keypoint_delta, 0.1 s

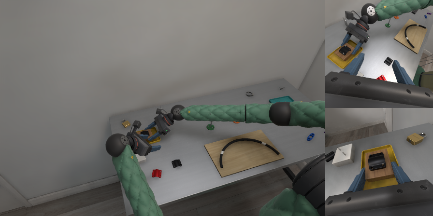R -96 946 777, -80 53 -28, -32 0 95, 64. L -64 786 598, 56 63 54, 70 0 -72, 74. Camera 973, -1 69 72, 100 2 0

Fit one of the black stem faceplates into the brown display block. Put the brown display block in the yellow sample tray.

R500506499497499511504499492 L500500500500500500500500500
